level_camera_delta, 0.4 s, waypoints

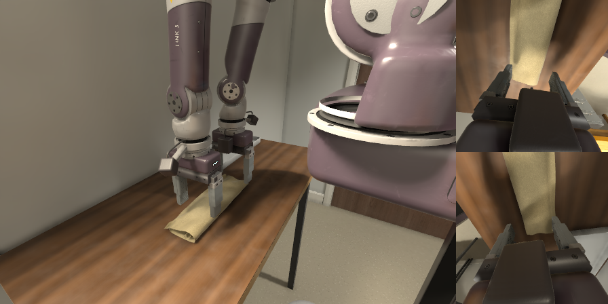R 9 294 529, 1 100 -1, -87 1 50, 79. L -69 293 398, 0 100 0, 87 0 -50, 79. Base. Camera 351, -1 40 92, 100 1 0

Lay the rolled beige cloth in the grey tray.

R491541503500501500506 L495542503500500501500
